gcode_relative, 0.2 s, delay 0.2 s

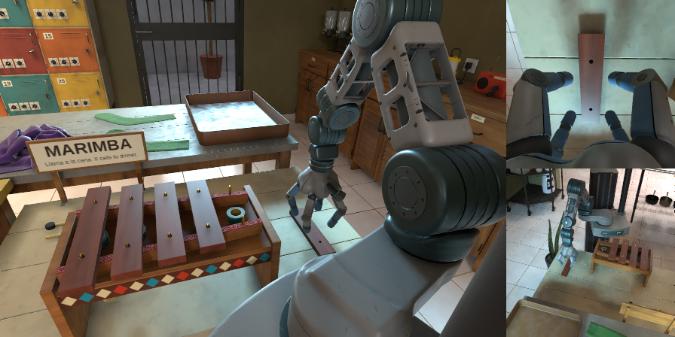R 347 -316 781, 0 0 -100, 92 39 0, 83, tips 0 -51 158, 51 0 158, 0 51 158, -52 0 158. Base. Camera -37 239 1302, 66 -57 -49, -64 -77 2

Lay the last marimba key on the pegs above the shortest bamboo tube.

G91 G1 X-0.5 Y-0.3 Z-12.1 A0.1 B0.2 C0.0 S83.0
